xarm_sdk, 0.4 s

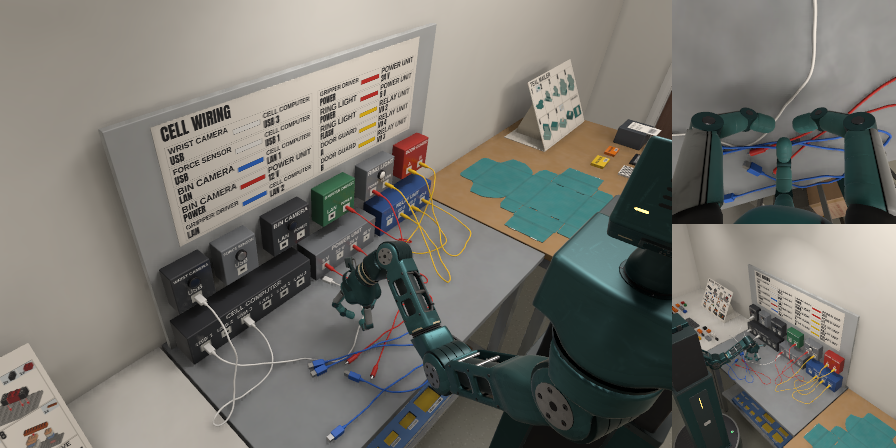R -44 -509 45, -1 0 -100, -55 83 1, 23, tips 0 -20 136, 17 10 136, -17 10 136. Base. Camera 572 26 976, -56 -57 -61, -72 70 1
arm.set_servo_cartesian([-44.3, -509.2, 45.1, 179.7, -0.2, -146.4])
arm.set_gripper_position(132)
arm.move_thumb(0.0, -20.0, 136.2)
arm.move_index(17.1, 9.9, 136.3)
arm.move_middle(-16.9, 9.7, 136.2)
base.move(0.0, 0.0, 0.0)

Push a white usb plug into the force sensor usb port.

arm.set_servo_cartesian([-45.2, -508.4, 38.3, 179.8, -0.3, -146.5])
arm.move_thumb(0.0, -20.1, 136.2)
arm.move_index(17.6, 9.4, 136.0)
arm.move_middle(-17.4, 10.3, 135.9)
